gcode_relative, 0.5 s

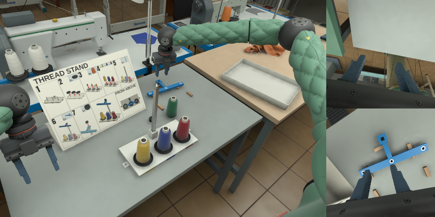R 921 -303 119, 12 -3 -99, -24 -97 0, 40. L 608 339 182, -43 0 -90, 0 -100 0, 63. Base. Camera 164 304 745, 57 -48 -67, -59 -80 8

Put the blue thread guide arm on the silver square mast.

T1 G91 G1 X16.5 Y-28.4 Z-44.7 A1.5 B6.2 C9.1 S40.2
T2 G91 G1 X0.3 Y-0.4 Z-0.1
